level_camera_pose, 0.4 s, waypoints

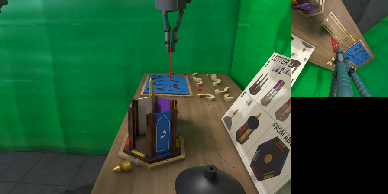R 90 111 836, 4 98 19, -99 2 12, 9. Base. Camera 383, 0 34 94, 100 0 0
R522528459504598519401502512009 B500500500

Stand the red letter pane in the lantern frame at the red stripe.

R502524424503598518401501511000
